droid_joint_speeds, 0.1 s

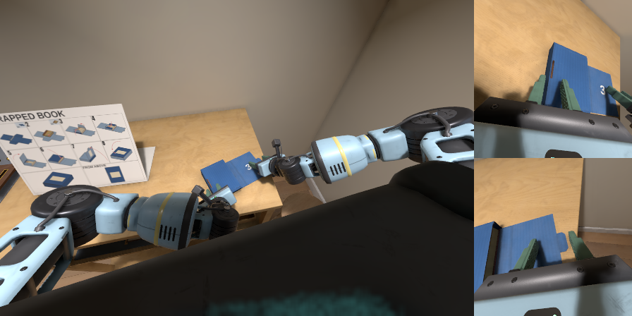R joints 96 51 -122 112 -3 -44 -75, 516 -225 17, 74 21 -64, 24 -97 -5, 60. L joints 84 7 -112 109 10 -99 -49, 425 -13 39, 79 3 -61, 21 -95 23, 30. Torso joints 463. Base. Camera 148 -21 573, 58 -17 -79, -28 -96 0

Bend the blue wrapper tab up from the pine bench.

[-0.02, -0.05, 0.02, 0.02, 0.02, -0.07, 0.00, 0.45, 0.00, 0.00, 0.00, 0.01, 0.00, 0.00, 0.00, 0.73, 0.000, 0.000, 0.000, 0.00]
